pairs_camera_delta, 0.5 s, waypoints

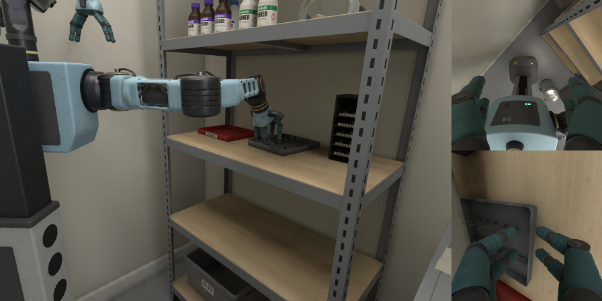R 172 -43 992, 38 75 54, -67 62 -40, 25, tips 19 -21 131, 19 21 131, -19 21 131, -19 -21 131. L -484 -409 966, -2 96 27, 100 2 -1, 112, tips 19 66 131, 19 -66 131, -19 -66 131, -19 66 131. Camera 1235, 2 -96 -27

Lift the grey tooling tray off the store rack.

R: position x=+16 y=+4 z=+0 rotation rx=+0.4 ry=+2.5 rz=+1.1 grip=+1 thumb thumb_x=+0 thumb_y=+0 thumb_z=+0 index index_x=+0 index_y=+0 index_z=+0 middle middle_x=+0 middle_y=+0 middle_z=+0 ring ring_x=+0 ring_y=+0 ring_z=+0 | L: position x=-1 y=+0 z=+0
